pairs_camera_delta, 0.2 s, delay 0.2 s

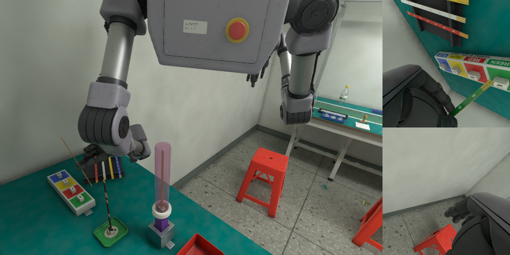R 298 -225 1020, -8 89 44, 13 -43 89, 96, tips 15 -12 123, 26 105 124, 5 106 125, -16 106 122, -40 102 103. L -402 143 757, -64 47 -61, 65 -10 -75, 4, tips 16 -37 124, 21 -57 125, 5 -56 125, -12 -43 56, -28 -41 50. Base. Camera 643, 8 -89 -44

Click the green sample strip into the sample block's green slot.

R: position x=+0 y=+0 z=+0 | L: position x=-6 y=+13 z=-18 rotation rx=+0.3 ry=-4.0 rz=+14.2 grip=-4 thumb thumb_x=+2 thumb_y=-13 thumb_z=-4 index index_x=-1 index_y=+7 index_z=-3 middle middle_x=+0 middle_y=+6 middle_z=-3 ring ring_x=+0 ring_y=+0 ring_z=+0 little little_x=+0 little_y=+0 little_z=+0 | base forward=+0 left=+0 turn_left=+0.0
